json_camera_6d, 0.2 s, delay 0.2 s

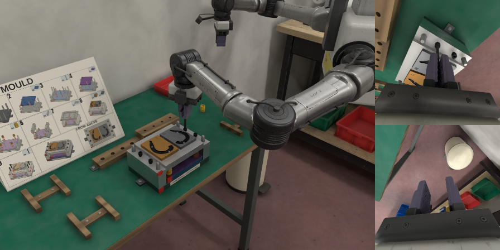R 148 -371 1560, 0 83 56, -3 -56 83, 31. L -8 -40 1133, -1 84 55, 92 23 -32, 6. Base. Camera 754, 1 -83 -56
{"right": {"position": [0.148, -0.371, 1.560], "rotation": [-0.999, 0.016, -0.031, -0.035, -0.559, 0.828], "gripper": 0.031}, "left": {"position": [-0.008, -0.040, 1.133], "rotation": [0.395, -0.500, 0.771, 0.919, 0.225, -0.324], "gripper": 0.006}, "base": [0.000, 0.000, 0.000]}

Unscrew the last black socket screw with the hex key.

{"right": {"position": [0.148, -0.371, 1.560], "rotation": [-0.999, 0.016, -0.032, -0.035, -0.559, 0.828], "gripper": 0.031}, "left": {"position": [-0.008, -0.040, 1.133], "rotation": [-0.519, -0.468, 0.715, 0.855, -0.287, 0.432], "gripper": 0.000}, "base": [0.000, 0.000, 0.000]}
